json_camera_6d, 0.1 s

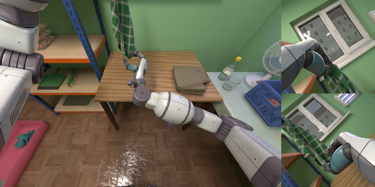R -68 -210 578, -67 -62 41, 72 -69 11, 30, tips 22 33 152, 30 82 154, 6 85 154. L -119 -537 316, 15 -12 98, -15 98 14, 0, tips 22 -45 154, 30 -65 155, 9 -64 155. Base. Head 0 52. Camera 1385, 0 -62 -78
{"right": {"position": [-0.068, -0.210, 0.578], "rotation": [-0.215, -0.373, -0.903, 0.715, -0.690, 0.114], "gripper": 0.030, "thumb": [0.022, 0.033, 0.152], "index": [0.030, 0.082, 0.154], "middle": [0.006, 0.085, 0.154]}, "left": {"position": [-0.119, -0.537, 0.316], "rotation": [0.977, 0.173, -0.127, -0.154, 0.978, 0.142], "gripper": 0.000, "thumb": [0.022, -0.045, 0.154], "index": [0.030, -0.065, 0.155], "middle": [0.009, -0.064, 0.155]}, "base": [0.000, 0.000, 0.000], "head": [0.001, 0.899]}

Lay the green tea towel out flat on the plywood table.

{"right": {"position": [-0.079, -0.220, 0.585], "rotation": [-0.215, -0.373, -0.903, 0.715, -0.690, 0.114], "gripper": 0.030, "thumb": [0.022, 0.032, 0.153], "index": [0.030, 0.084, 0.154], "middle": [0.006, 0.085, 0.154]}, "left": {"position": [-0.118, -0.537, 0.315], "rotation": [0.977, 0.173, -0.128, -0.154, 0.978, 0.143], "gripper": 0.000, "thumb": [0.026, -0.084, 0.136], "index": [0.028, -0.040, 0.143], "middle": [0.007, -0.049, 0.147]}, "base": [0.000, 0.000, 0.000], "head": [0.000, 0.899]}
